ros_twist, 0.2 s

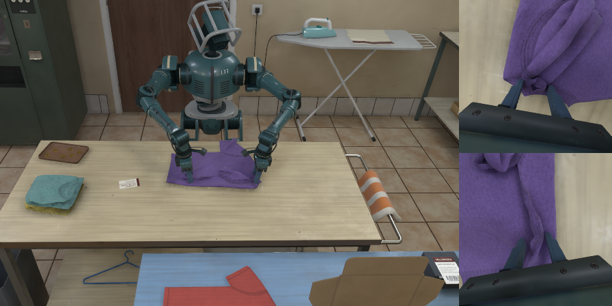R 595 -96 885, -2 18 -98, 100 9 0, 40. L 591 194 881, 0 -17 -99, -100 0 0, 49. Base. Camera 2000 -14 2050, -80 5 -59, 4 100 3

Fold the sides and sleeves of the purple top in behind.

right_twist: {linear: {x: 0.000, y: 0.000, z: 0.000}, angular: {x: 0.00, y: 0.00, z: 0.00}}
right_gripper: {position: 0.036}
left_twist: {linear: {x: 0.000, y: 0.000, z: 0.000}, angular: {x: 0.00, y: 0.00, z: -0.02}}
left_gripper: {position: 0.044}
cmd_vel: {linear: {x: 0.000, y: 0.000}, angular: {z: 0.00}}
